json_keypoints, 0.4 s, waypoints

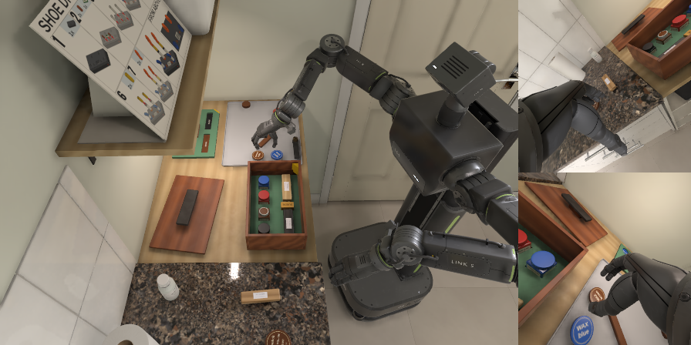R 529 -297 117, 1 4 -100, 96 -26 0, 49, tips 13 8 104, 20 70 105, 6 70 105, -8 34 55, -18 33 50. L 468 284 191, 0 0 -100, -97 25 0, 81, tips 13 10 103, 18 -89 104, 3 -90 105, -11 -90 102, -24 -88 86. Base. Camera 780 581 1088, -15 -61 -78, -96 28 -3
{"right": {"points": [527.8, -301.8, 237.3, 495.6, -287.8, 117.5, 562.2, -306.1, 117.3], "thumb": [12.6, 8.3, 104.4], "index": [20.0, 69.9, 105.3], "middle": [5.5, 70.1, 105.4], "ring": [-8.1, 33.7, 55.4], "little": [-18.2, 33.1, 50.2]}, "left": {"points": [468.8, 283.8, 310.9, 419.6, 296.3, 191.0, 517.1, 271.2, 190.7], "thumb": [12.7, 10.3, 103.3], "index": [17.8, -89.0, 104.3], "middle": [3.3, -89.5, 105.3], "ring": [-10.6, -90.1, 102.1], "little": [-23.7, -87.9, 85.8]}, "base": [0.0, 0.0, 0.000]}

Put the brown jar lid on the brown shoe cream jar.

{"right": {"points": [522.2, -455.7, 211.1, 488.2, -450.4, 90.9, 555.4, -468.7, 91.3], "thumb": [12.7, 7.9, 104.4], "index": [19.9, 69.7, 105.3], "middle": [5.5, 70.2, 105.3], "ring": [-8.1, 33.8, 54.8], "little": [-18.1, 33.2, 50.3]}, "left": {"points": [468.8, 283.8, 310.8, 419.6, 296.4, 191.1, 517.0, 271.3, 190.6]}, "base": [0.0, 0.1, 0.000]}
